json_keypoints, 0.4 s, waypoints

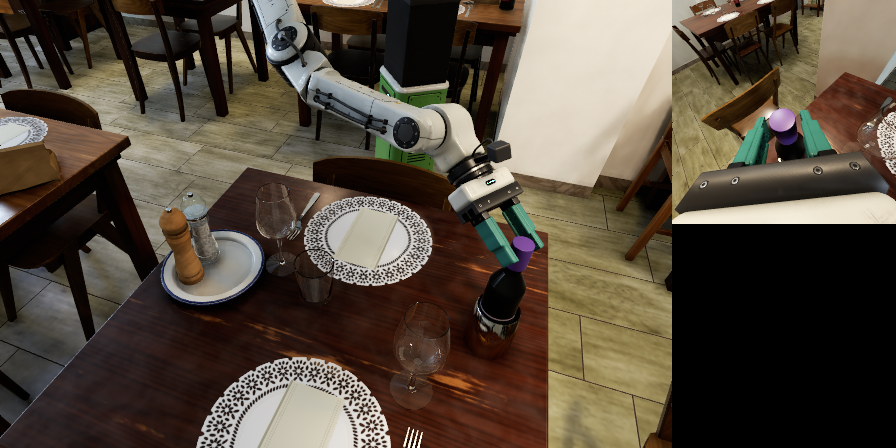R 78 817 238, -27 82 -50, 95 31 0, 45. Camera 449 1183 694, -18 -72 -67, -97 24 -1
{"arm": {"points": [109.5, 717.7, 297.7, 46.6, 806.5, 237.6, 108.5, 826.7, 237.9]}}

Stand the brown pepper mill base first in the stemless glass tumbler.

{"arm": {"points": [128.0, 701.2, 340.2, 55.7, 786.4, 276.0, 146.5, 811.3, 275.8]}}
